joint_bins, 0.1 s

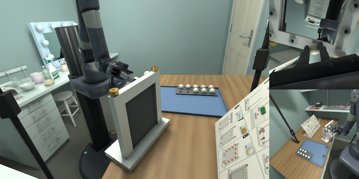R joints 14 39 135 -11 -72 150, 482 -64 254, 98 -6 -20, -5 86 -50, 28. Torso joints 580. Base. Camera 843 -413 454, -66 62 -43, 72 68 -12

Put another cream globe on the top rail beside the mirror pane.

128 128 127 128 129 128 59 128 128 128 128
